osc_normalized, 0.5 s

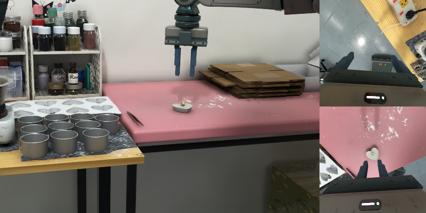R 428 -542 111, 0 0 -100, -94 -34 0, 28. L 724 239 200, 0 0 -100, 0 -100 0, 110. Camera -86 608 365, 44 -86 -27, -89 -46 4

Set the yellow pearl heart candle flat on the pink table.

[0.000, 0.005, 0.005, 0.000, 0.000, 0.000, 0.49, 0.000, 0.000, 0.000, 0.000, 0.000, 0.000, -1.00]
